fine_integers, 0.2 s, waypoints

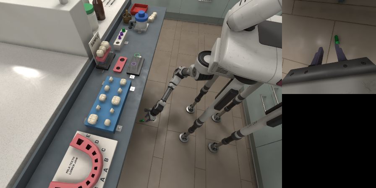R 530 165 129, 40 27 -87, 53 -85 -2, 39. Base. Camera 378 669 1403, 21 -50 -84, -93 -37 -1
53044,16508,12856,-27890,-7830,-7132,3862,0,0,0

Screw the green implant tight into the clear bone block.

56666,14404,8007,-28202,-6761,-8068,3862,-1,-1,0
